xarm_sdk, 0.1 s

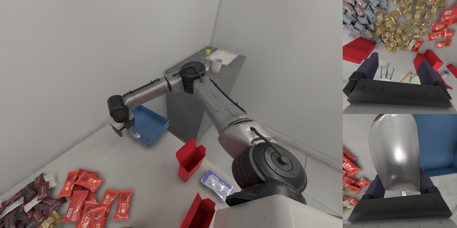R 556 -311 191, 15 -3 -99, -21 -98 0, 72. L 459 330 362, 0 0 -100, 0 -100 0, 94. Base. Head -66 49. Camera 191 -71 719, 27 -60 -75, -91 -40 0
right.set_servo_cartesian([555.5, -311.2, 190.9, -179.9, -8.7, -12.3])
right.set_gripper_position(653)
left.set_servo_cartesian([459.3, 329.6, 361.8, 180.0, 0.0, 0.0])
left.set_gripper_position(850)
base.move(0.0, 0.0, 0.0)
head.move(-66.2, 48.7)

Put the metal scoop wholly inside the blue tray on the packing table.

right.set_servo_cartesian([564.3, -360.9, 189.9, -180.0, -8.8, -12.3])
right.set_gripper_position(563)
left.set_servo_cartesian([459.5, 329.4, 361.6, 180.0, 0.0, 0.0])
base.move(0.1, 0.2, 0.0)
